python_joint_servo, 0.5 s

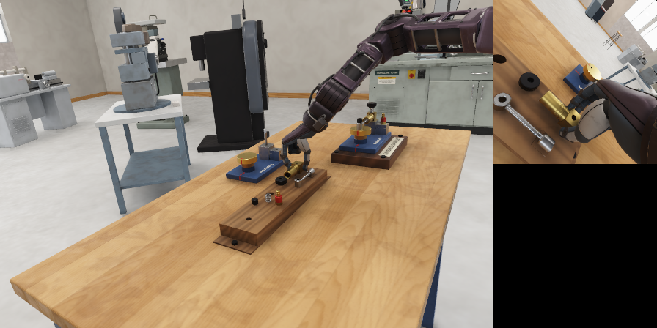R joints 97 59 -123 108 44 -58 91, 520 -282 49, -1 0 -100, 93 -36 -1, 26, tips 13 14 105, 20 53 106, 5 52 106, -9 34 55, -18 33 50. Torso joints 676. Camera 504 569 379, 16 -92 -35, -99 -13 -10
arm.servo_j([1.698, 1.030, -2.138, 1.882, 0.760, -1.007, 1.593])
arm.gripper.move(0.026)
arm.move_thumb(0.013, 0.014, 0.105)
arm.move_index(0.020, 0.053, 0.106)
arm.move_middle(0.005, 0.052, 0.106)
arm.move_ring(-0.009, 0.034, 0.055)
arm.move_little(-0.018, 0.033, 0.050)
torso.move(0.676)

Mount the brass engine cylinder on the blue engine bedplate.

arm.gripper.move(0.005)
arm.move_thumb(0.014, 0.038, 0.099)
arm.move_index(0.018, 0.042, 0.102)
arm.move_middle(0.004, 0.043, 0.101)
arm.move_ring(-0.009, 0.034, 0.052)
arm.move_little(-0.017, 0.033, 0.048)
